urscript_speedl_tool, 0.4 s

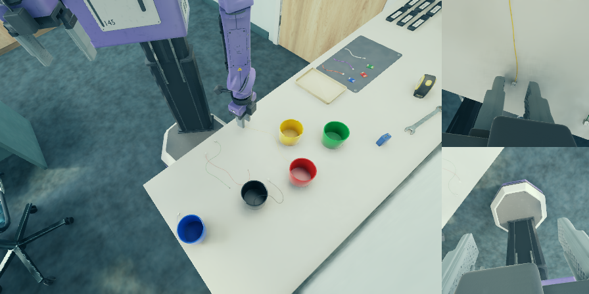R -370 287 422, 0 100 0, -100 0 -1, 94. L -7 701 516, 0 100 0, -62 0 -79, 26. Camera 735, -11 86 50, 99 13 0

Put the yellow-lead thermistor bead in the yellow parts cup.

speedl(in_tool([0.000, 0.000, 0.000, 0.00, 0.00, 0.00]), a=5) # right
rq_move(0) # right
speedl(in_tool([-0.006, 0.001, 0.015, 0.00, 0.00, 0.13]), a=5) # left
rq_move(185) # left
